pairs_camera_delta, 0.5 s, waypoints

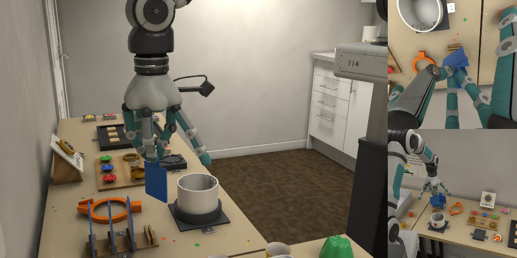R -73 44 681, 0 95 31, -69 22 -69, 3, tips 0 -7 147, 99 -32 140, 6 8 148, -6 8 148, -99 -32 140. Base. Camera 437, -1 -95 -31

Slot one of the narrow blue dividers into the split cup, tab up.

position x=+56 y=-26 z=+31 rotation rx=+0.2 ry=-41.9 rz=-14.0 grip=-3 thumb thumb_x=+0 thumb_y=+4 thumb_z=-2 index index_x=-1 index_y=+0 index_z=+0 middle middle_x=-4 middle_y=-5 middle_z=-3 ring ring_x=+4 ring_y=-4 ring_z=-3 little little_x=+1 little_y=+0 little_z=+0 | base forward=+0 left=+0 turn_left=+0.0
